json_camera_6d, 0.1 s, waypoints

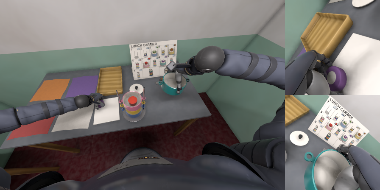R 159 -67 494, -1 60 80, -17 -79 59, 96, tips 15 -21 118, 21 113 119, 4 112 122, -12 108 121, -29 105 101. L -323 63 728, -14 56 82, -14 80 -58, 50, tips 15 -3 124, 15 -91 125, 6 -43 74, -10 -40 66, -21 -40 59. Base. Head -9 54. Camera 657, 0 -58 -81
{"right": {"position": [0.159, -0.067, 0.494], "rotation": [-0.985, 0.131, -0.108, -0.170, -0.791, 0.588], "gripper": 0.096, "thumb": [0.015, -0.021, 0.118], "index": [0.021, 0.113, 0.119], "middle": [0.004, 0.112, 0.122], "ring": [-0.012, 0.108, 0.121], "little": [-0.029, 0.105, 0.101]}, "left": {"position": [-0.323, 0.063, 0.728], "rotation": [0.980, 0.196, 0.028, -0.144, 0.804, -0.577], "gripper": 0.050, "thumb": [0.015, -0.003, 0.124], "index": [0.015, -0.091, 0.125], "middle": [0.006, -0.043, 0.074], "ring": [-0.010, -0.040, 0.066], "little": [-0.021, -0.040, 0.059]}, "base": [0.000, 0.000, 0.000], "head": [-0.150, 0.950]}

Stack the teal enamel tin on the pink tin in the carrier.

{"right": {"position": [0.098, -0.082, 0.465], "rotation": [-0.990, 0.116, -0.082, -0.142, -0.807, 0.573], "gripper": 0.096, "thumb": [0.012, -0.012, 0.120], "index": [0.020, 0.099, 0.124], "middle": [0.004, 0.105, 0.123], "ring": [-0.011, 0.102, 0.122], "little": [-0.029, 0.105, 0.102]}, "left": {"position": [-0.323, 0.063, 0.727], "rotation": [0.980, 0.195, 0.028, -0.144, 0.804, -0.576], "gripper": 0.050, "thumb": [0.015, -0.003, 0.124], "index": [0.015, -0.091, 0.125], "middle": [0.006, -0.043, 0.074], "ring": [-0.010, -0.040, 0.066], "little": [-0.021, -0.040, 0.059]}, "base": [0.000, 0.000, 0.001], "head": [-0.150, 0.947]}
